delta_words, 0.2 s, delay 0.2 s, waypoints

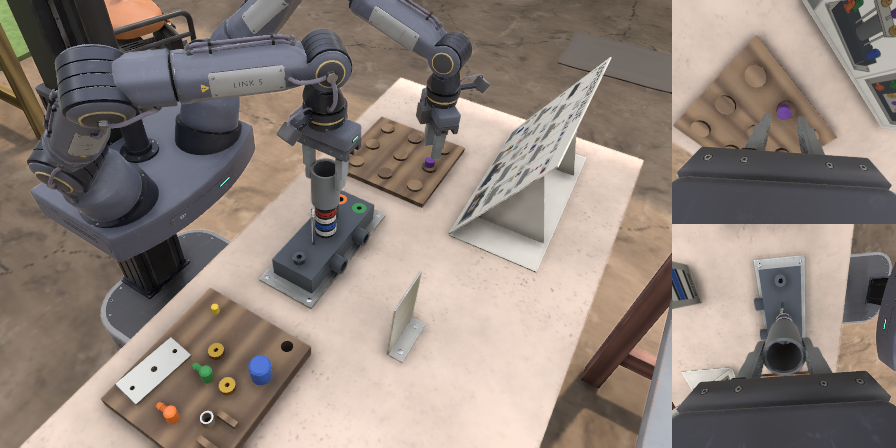R -12 615 681, 0 100 0, -84 0 54, 51. L 223 735 915, 0 100 0, 21 0 -98, 37. Base. Camera 806, 1 73 68, 100 -1 0

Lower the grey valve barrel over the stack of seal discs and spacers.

R down 27 tipaway 0 close 12 L near 1 B500500500
